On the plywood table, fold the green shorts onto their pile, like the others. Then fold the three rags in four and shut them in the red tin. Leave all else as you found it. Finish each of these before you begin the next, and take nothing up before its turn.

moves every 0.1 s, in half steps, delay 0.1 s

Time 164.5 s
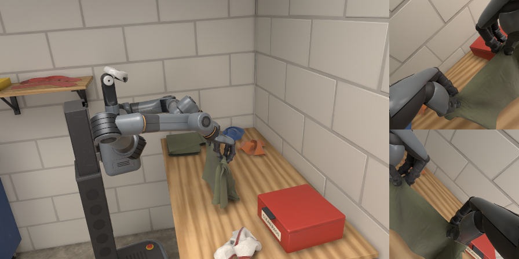C522 R521650538501600502593498537002t518533624i524552625m506551626r487548621e418590487 L512650581502600501400502493001t516465623i524448625m506447625r487452621e455625663

R493464537504496499500 L494466543504500497500
R495464537504496499500 L496464543504498497500
R495464535504498497500 L496466543504498497500
R494466533504498497500 L495466541504500497500
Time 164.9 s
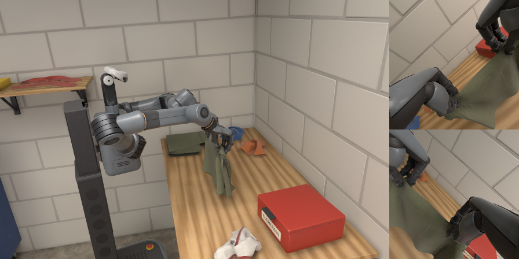C522 R520643547502600505592496538002t518533624i524552625m506551626r487548621e420592486 L511643589504600503400504493001t516465623i524448626m506447625r487452621e453623669

R495476521 L496478529504500497500
R497490506
hold
hold
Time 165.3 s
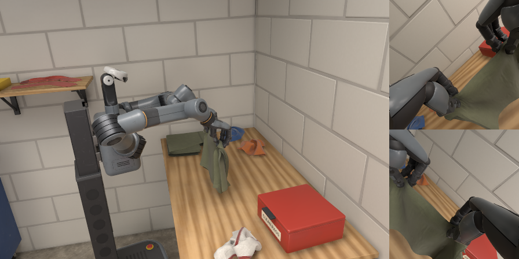C522 R519640550503600506592495539002t518533624i524552625m506551626r487548621e421592485 L510640592505600504400505493001t516465623i524448626m506447625r487452621e452622671

L499498504
hold
hold
hold
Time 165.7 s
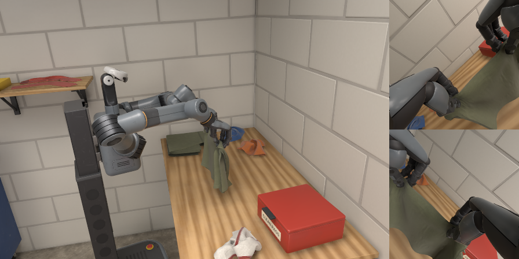C522 R519640550503600506592495539002t518533624i524552625m506551626r487548621e421592485 L510640592505600504400505493001t516465623i524448626m506447625r487452621e452622671

hold
hold
R500498498500500500500
hold
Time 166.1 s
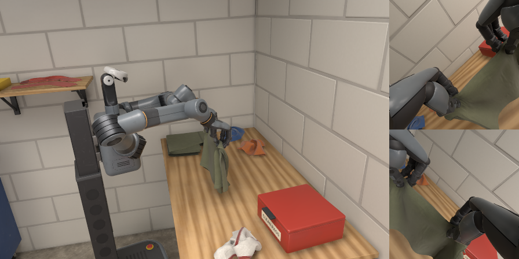C522 R519640550503600507592495539002t518533624i524552625m506551626r487548621e421592485 L510640592505600504400505493001t516465623i524448626m506447625r487452621e452622671

hold
hold
hold
hold
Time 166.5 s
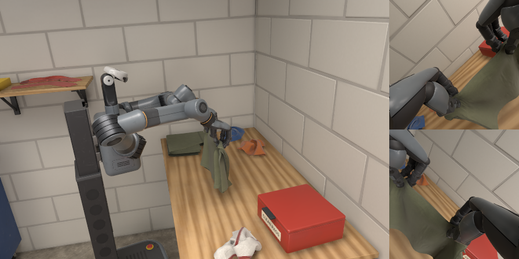C522 R519640550502600507592495539002t518533624i524552625m506551626r487548621e421592485 L510640592505600504400505493001t516465623i524448626m506447625r487452621e452622671

hold
hold
hold
hold
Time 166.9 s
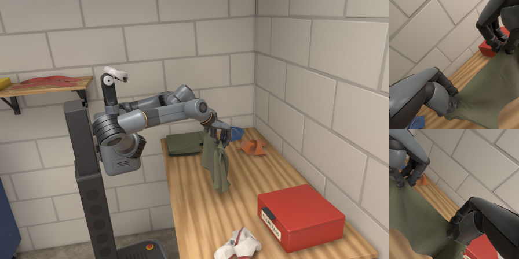C522 R519640550503600507592495539002t518533624i524552625m506551626r487548621e421592485 L510640592505600504400505493001t516465623i524448626m506447625r487452621e452622671

hold
hold
hold
hold
